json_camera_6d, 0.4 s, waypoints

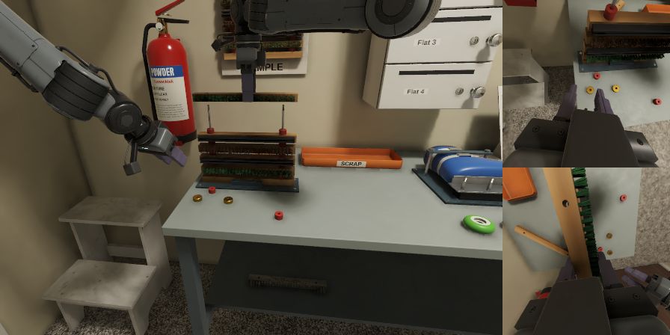R -5 -201 728, 2 91 41, -14 41 -90, 44. L -202 -22 688, 28 42 86, 92 14 -37, 36. Base. Camera 402, -3 -91 -41
{"right": {"position": [-0.005, -0.201, 0.728], "rotation": [0.990, 0.036, -0.135, -0.137, 0.411, -0.901], "gripper": 0.044}, "left": {"position": [-0.202, -0.022, 0.688], "rotation": [0.270, -0.899, 0.345, 0.920, 0.136, -0.367], "gripper": 0.036}, "base": [0.000, 0.000, 0.000]}

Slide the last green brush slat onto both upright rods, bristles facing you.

{"right": {"position": [-0.004, -0.187, 0.735], "rotation": [0.990, 0.035, -0.133, -0.136, 0.411, -0.901], "gripper": 0.029}, "left": {"position": [-0.202, -0.022, 0.688], "rotation": [0.270, -0.899, 0.345, 0.920, 0.136, -0.367], "gripper": 0.036}, "base": [0.000, 0.000, 0.000]}
